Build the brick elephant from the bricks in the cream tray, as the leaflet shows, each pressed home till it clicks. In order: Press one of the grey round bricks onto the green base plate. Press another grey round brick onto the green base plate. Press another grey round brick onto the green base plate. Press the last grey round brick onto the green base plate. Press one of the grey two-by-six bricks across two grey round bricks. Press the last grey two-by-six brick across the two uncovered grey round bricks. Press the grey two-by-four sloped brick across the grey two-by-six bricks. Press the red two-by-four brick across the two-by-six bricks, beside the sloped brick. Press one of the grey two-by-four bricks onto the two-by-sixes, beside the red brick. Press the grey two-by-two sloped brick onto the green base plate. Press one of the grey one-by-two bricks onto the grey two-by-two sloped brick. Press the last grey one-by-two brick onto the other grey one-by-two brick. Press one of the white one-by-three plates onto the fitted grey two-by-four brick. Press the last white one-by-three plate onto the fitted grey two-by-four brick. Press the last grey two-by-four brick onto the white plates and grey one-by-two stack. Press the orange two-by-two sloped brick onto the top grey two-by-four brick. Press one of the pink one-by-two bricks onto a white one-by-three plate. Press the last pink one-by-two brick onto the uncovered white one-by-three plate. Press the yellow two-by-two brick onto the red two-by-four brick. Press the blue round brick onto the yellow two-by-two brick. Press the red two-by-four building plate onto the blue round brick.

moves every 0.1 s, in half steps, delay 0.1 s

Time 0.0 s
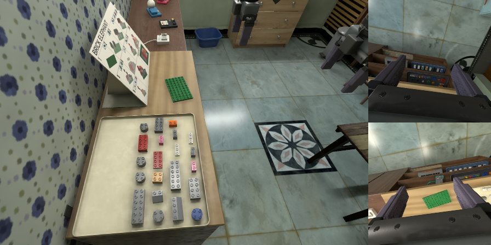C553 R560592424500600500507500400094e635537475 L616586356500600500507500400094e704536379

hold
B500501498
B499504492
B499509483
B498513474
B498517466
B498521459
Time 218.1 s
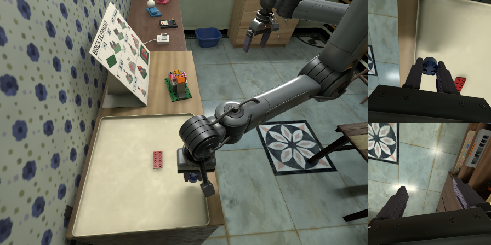C553 R595624462500600500410500456094e670569412 L514637307500600500400500496030e595575344

L485478625500492500500
L485478625502494500500
L483476626502494500500
L483476626502494500500
L483476626502492500500
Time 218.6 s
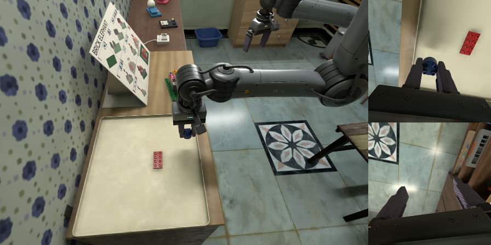C553 R594624462500600500410500456094e670569412 L510630341500600499401500489030e601575338

L483478626502492500500
L483478626500494500500
L483476626500494500500
L485478623502494500500
L483482626502494500500
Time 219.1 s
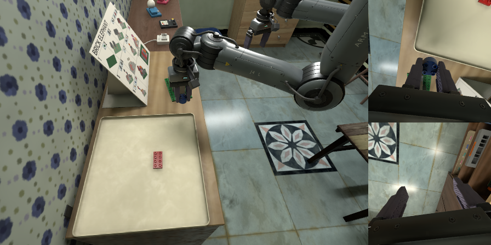C553 R594624462500600500410500456094e670569412 L506624376500600499402500482030e589576336

L485488625500492500500
L485494625500492500500
L485500623502494500500
L486502615502494500500
L487504601
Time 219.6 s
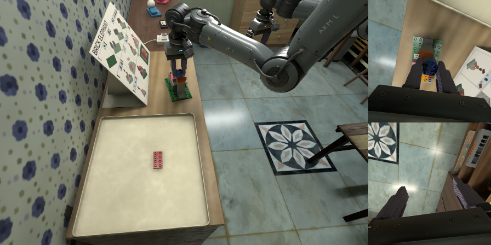C553 R594624462500600500410500456094e671569412 L502622410501600500403500476030e572574350

L491504567500498502500
L496504534
L499502510502498500500
L500500502
hold
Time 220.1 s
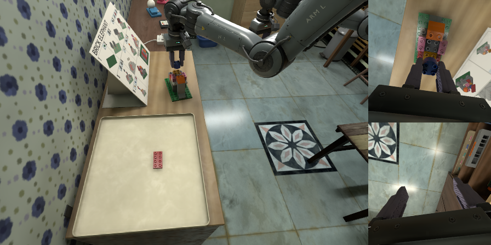C553 R594624462500600500410500456094e670569412 L501623423500600500404500473030e566570361

hold
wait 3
L500508500
L500516502
L500524502
L500528500
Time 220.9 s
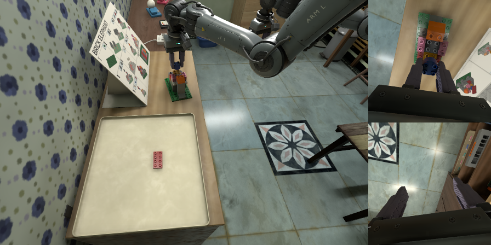C553 R594624462500600500410500456094e670569412 L501625423500600500404500473030e566570361

L500522500
L500512500
L500506500
L500506498
hold
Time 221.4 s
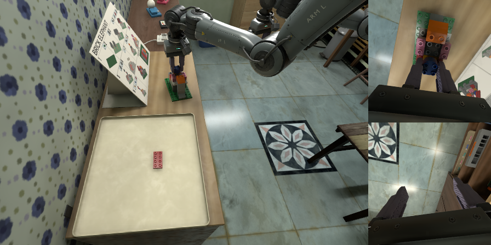C553 R594624462500600500410500456094e670569412 L501630423500600500404500473030e566570362

hold
L502510498
L502516498
L502516498
L502512498
L502510498
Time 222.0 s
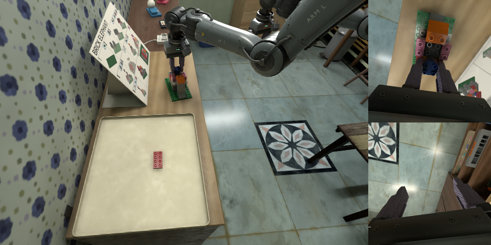C553 R594624462500600500410500456094e670569412 L501631423500600500404500473030e567570362

L502506498
L500502498
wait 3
L500502498500498500510
L500502498500498500507
hold
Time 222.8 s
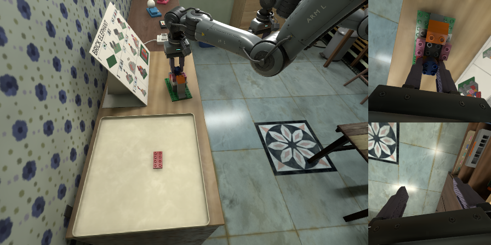C553 R594624462500600500410500456094e670569412 L501631423500600500404500473030e566570362

hold
L500500500
hold
hold
L500500500
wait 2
L500486498
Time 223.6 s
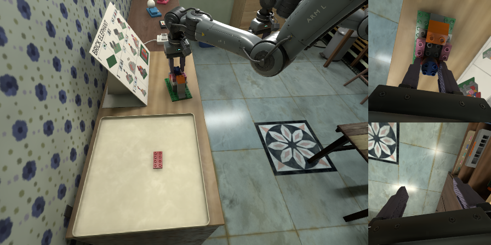C553 R594624462500600500410500456094e670569412 L501631423500600500404500473037e566570362

L499472492
L494468470500502500500
L492472444500504500500
L488484415498506500500
L484496393498506500500
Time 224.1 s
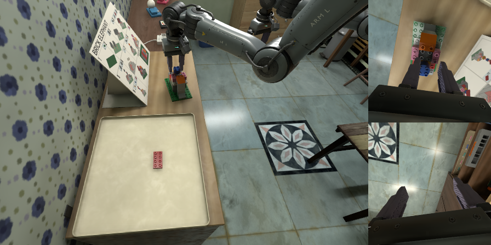C553 R594624462500600500410500456094e670569412 L499624414500600500403500475037e567572357

L482506383500508500500
L483514381500508500500
L481522381500508500500
L481530381500506500500
L481534379498506500500
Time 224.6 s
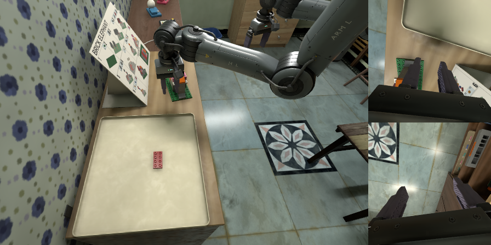C553 R595624462500600500410500456094e670569412 L494627382500600501402500482037e576575345

L481534381498508500500
L481532381500508500500
L481532381500506500500
L481534381498506500500
L482534383498508500500
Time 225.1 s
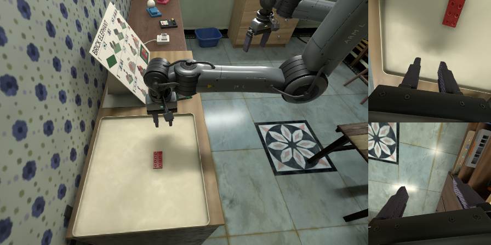C553 R595624462500600500410500456094e670569412 L489637349500600500401500488037e580575342

L482530391500508500500
L485526405
L490516439498502502500
L496508468
L499504490500502500500
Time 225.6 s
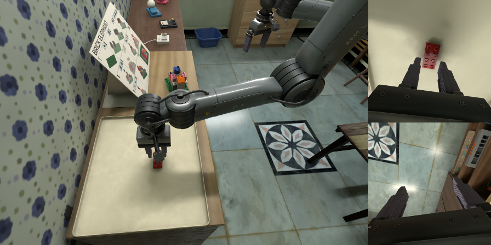C553 R594624461500600500410500456094e670569412 L485643325500600500400500493037e574575338

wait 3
L500500500
hold
hold
L498508500
L498516500
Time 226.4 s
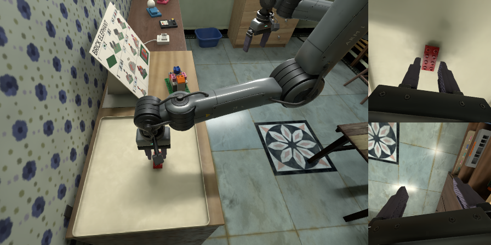C553 R594624462500600500410500456094e670569412 L485644324500600500400500494037e574575337

L500522500
L500526500
L500522500
L500512500
L500506500
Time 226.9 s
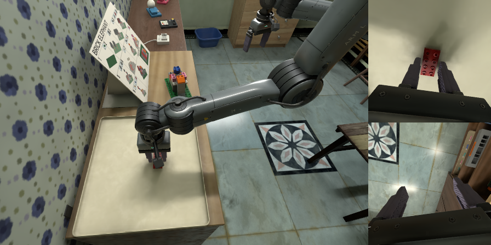C553 R594624462500600500410500456094e670569412 L485649324500600500400500494037e573574336

hold
hold
hold
L500500500500500500463
hold
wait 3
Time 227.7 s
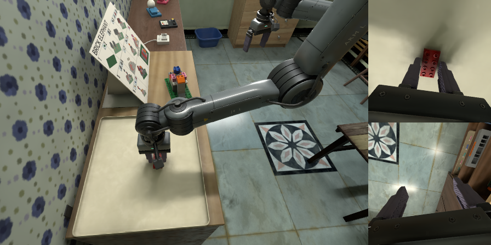C553 R594624462500600500410500456094e670569412 L485650324500600500400500494032e572574336

hold
hold
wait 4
Le499500490
hold
Le497498484
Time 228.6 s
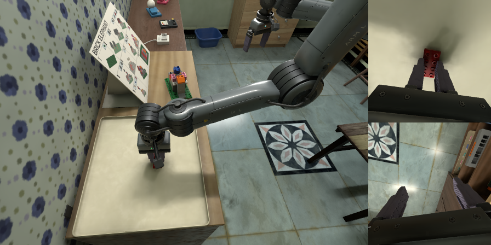C553 R594624462500600500410500456094e670569412 L485650324500600500400500494024e572574335

L500494500
L500480500
L501466508500496500500
L504454528500486500500
L508450552500474500500
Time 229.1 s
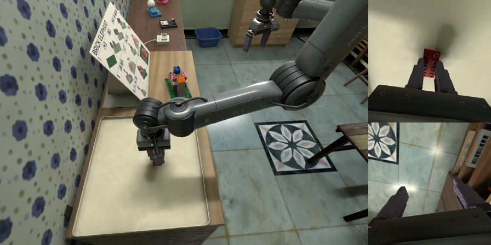C553 R594624462500600500410500456094e670569412 L485645325500600500400500491024e573574335

L512454583500458500500
L518460607500446498500
L521462621500440498500
L519462621500438500500
L519460621502436500500
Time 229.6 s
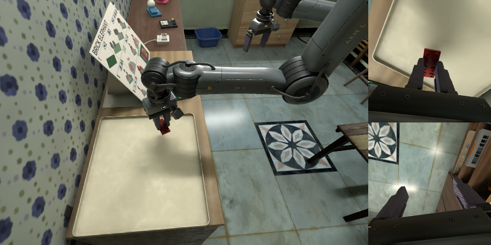C553 R595624462500600500410500456094e670569412 L490632352500600499415500448024e579575341

L519460621502436500500
L517460623500436500500
L517464623500436500500
L519478623502438500500
L521492623502438498500
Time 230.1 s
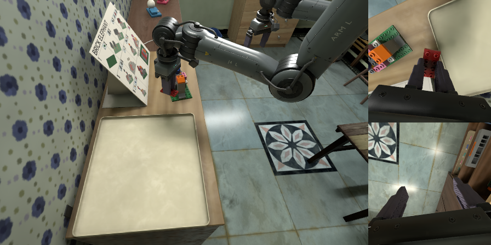C553 R594624462500600500410500456094e670569412 L495622386499600499460499408024e575575342

L519498621502436498500
L517500619500438500500
L518504609500444502500
L515506591502452502500
L510504557502470500500
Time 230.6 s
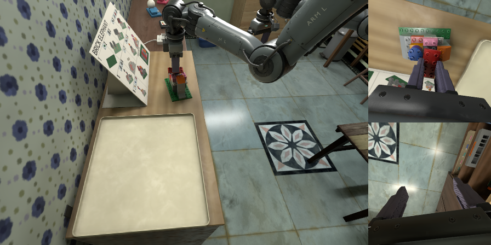C553 R595624462500600500410500456094e670569412 L500623419500600500520500402024e564570359

L504502530500486500500
L501502510500494500500
hold
hold
hold
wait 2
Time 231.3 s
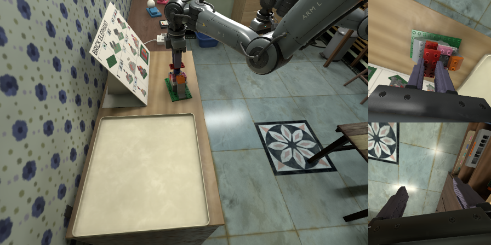C553 R594624462500600500410500456094e670569412 L501623423500600500526500404024e563569362

L500504500
L500508500
L500508500
L500506500
L500506500
L500506500
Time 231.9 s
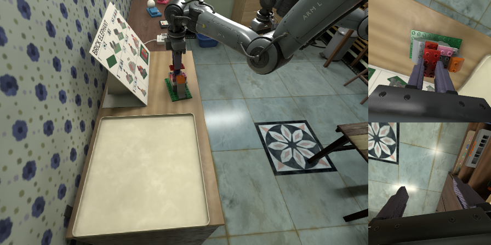C553 R594624462500600500410500456094e670569412 L501624423500600500526500404024e564569362

hold
hold
L500510500
L502516498
L502516498
L502514498
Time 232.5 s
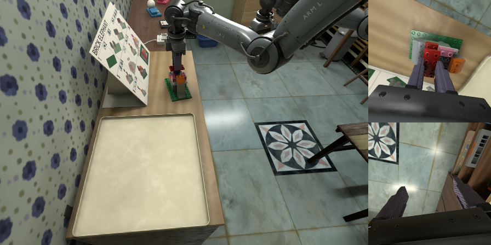C553 R594624462500600500410500456094e670569412 L500626423500600500527500404025e564569363

L502510498
L502504498
L500502500
L500500500
hold
hold
L500500500500500500511
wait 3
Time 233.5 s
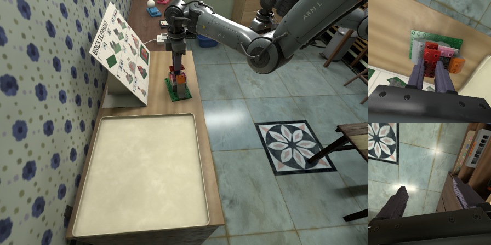C553 R594624462500600500410500456094e670569412 L501626423500600500526500404025e564569363

hold
hold
L500492494
L497478488
L492468469
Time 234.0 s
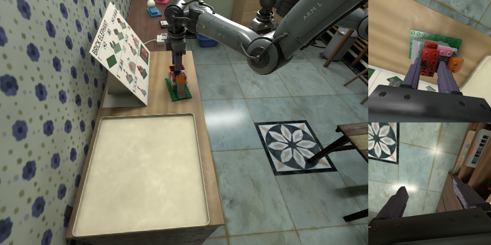C553 R595624462500600500410500456094e670569412 L500623422500600500526500404035e564570361

L486464441
L482464421
L480466417e506510447
L483472435
L491484461
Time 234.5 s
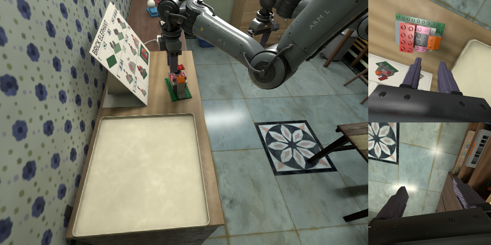C553 R594624462500600500410500456094e670569412 L496615405500600500527500404035e563572350

L495494482
L498498494
hold
hold
hold
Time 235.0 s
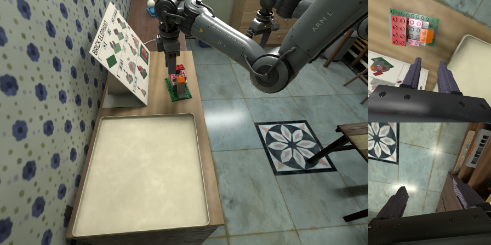C553 R594624462500600500410500456094e670569412 L495613401500600500526500404035e564572347

hold
hold
hold
hold
hold
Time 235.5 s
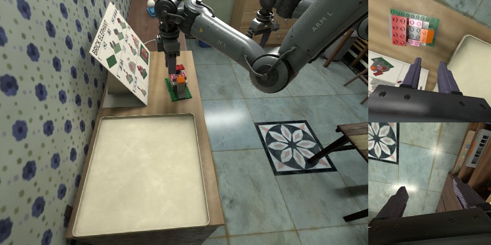C553 R594624462500600500410500456094e670569412 L495613401500600500526500404035e564572347

done
